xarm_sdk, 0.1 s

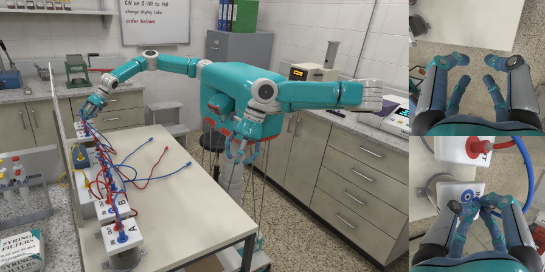R 671 -335 140, 64 15 -75, 67 -58 46, 3, tips 0 -2 120, 14 0 121, 0 15 121, -6 0 122. L 325 441 244, 30 1 -95, -67 -70 -22, 34, tips 0 24 123, 23 0 123, 0 -24 123, -23 0 123. Base. Camera 760 979 649, -45 -78 -44, -87 49 4
right.set_servo_cartesian([670.7, -335.1, 140.0, 148.6, -27.9, 65.4])
right.set_gripper_position(21)
right.move_thumb(0.0, -2.0, 120.0)
right.move_index(13.8, 0.0, 121.3)
right.move_middle(0.0, 14.5, 121.3)
right.move_ring(-5.7, 0.0, 122.4)
left.set_servo_cartesian([324.9, 440.6, 243.8, -166.9, -12.1, -46.6])
left.set_gripper_position(230)
left.move_thumb(0.0, 23.9, 123.3)
left.move_index(23.4, 0.0, 122.8)
left.move_middle(0.0, -23.6, 122.7)
left.move_ring(-23.2, 0.0, 123.1)
base.move(0.0, 0.0, 0.0)

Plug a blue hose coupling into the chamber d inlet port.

right.set_servo_cartesian([668.7, -335.2, 132.1, 149.6, -27.4, 64.6])
right.set_gripper_position(0)
right.move_thumb(0.0, 19.1, 101.9)
right.move_index(-18.2, 2.0, 95.3)
right.move_middle(-1.0, -18.5, 93.3)
right.move_ring(29.4, 0.0, 87.3)
left.set_servo_cartesian([324.7, 440.5, 243.9, -166.9, -12.1, -46.6])
left.set_gripper_position(232)
left.move_index(23.3, 0.0, 122.8)
left.move_middle(0.0, -23.9, 122.9)
left.move_ring(-23.6, 0.0, 123.2)
base.move(0.1, 0.0, 0.0)
